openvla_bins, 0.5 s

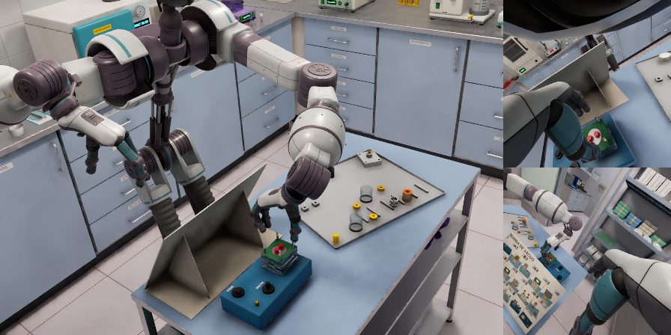R -310 10 1189, 9 84 54, 93 13 -36, 119, tips 21 -14 152, 30 130 154, 6 130 155. L 75 171 1415, 10 84 54, 80 25 -55, 74, tips 21 -11 154, 33 -105 155, 9 -105 154. Base. Camera 1075, -8 -84 -53

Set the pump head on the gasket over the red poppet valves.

128 128 128 128 128 128 255 128 128 128 128 128 128 128 128 128 186 89 180 125 105 115 159 128 128 128 128 128 128 128 128 128 128 128 128
